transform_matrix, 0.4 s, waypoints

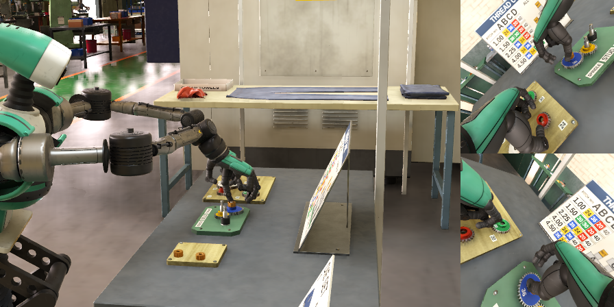R 642 117 47, -1 0 -100, 98 17 -1, 33, tips 17 24 124, 24 72 125, 6 72 125, -10 40 66, -21 39 59. L 608 283 35, 0 -1 -100, -88 48 0, 21, tips 17 -22 106, 17 -72 107, 6 -44 74, -10 -40 67, -22 -39 59. Camera 496 -1736 619, 6 97 -23, 100 -7 -2
right matrix: -0.174 0.985 -0.008 0.642 0.985 0.174 0.000 0.117 0.001 -0.008 -1.000 0.047; gripper: 0.033; thumb: 0.017 0.024 0.124; index: 0.024 0.072 0.125; middle: 0.006 0.072 0.125; ring: -0.010 0.040 0.066; little: -0.021 0.039 0.059
left matrix: -0.477 -0.879 -0.004 0.608 -0.879 0.477 -0.006 0.283 0.007 0.000 -1.000 0.035; gripper: 0.021; thumb: 0.017 -0.022 0.106; index: 0.017 -0.072 0.107; middle: 0.006 -0.044 0.074; ring: -0.010 -0.040 0.067; little: -0.022 -0.039 0.059

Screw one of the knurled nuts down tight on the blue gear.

right matrix: -0.178 0.984 -0.007 0.651 0.984 0.178 0.006 0.110 0.007 -0.006 -1.000 0.046; gripper: 0.034; thumb: 0.008 0.023 0.123; ring: -0.010 0.040 0.065
left matrix: -0.477 -0.879 -0.004 0.608 -0.879 0.477 -0.006 0.282 0.007 0.001 -1.000 0.035; thumb: 0.017 -0.021 0.106; index: 0.016 -0.072 0.107; middle: 0.006 -0.044 0.073; little: -0.021 -0.039 0.060
